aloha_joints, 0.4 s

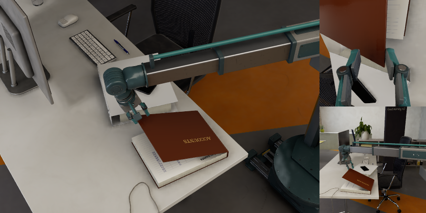R joints 23 88 227 227 -5 -107 76, 817 -340 906, -33 6 -94, 93 -15 -34, 40. Torso joints 667. Base. Camera 1345 568 2112, -38 -55 -74, -81 59 -3
[0.396, 1.531, 0.227, 0.227, -0.080, -1.868, 1.326, 0.42, 0.667, 0.000, 0.000, 0.000]

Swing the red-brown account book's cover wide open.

[0.423, 1.646, 0.180, 0.180, -0.057, -1.856, 1.298, 0.41, 0.667, 0.000, 0.000, 0.000]
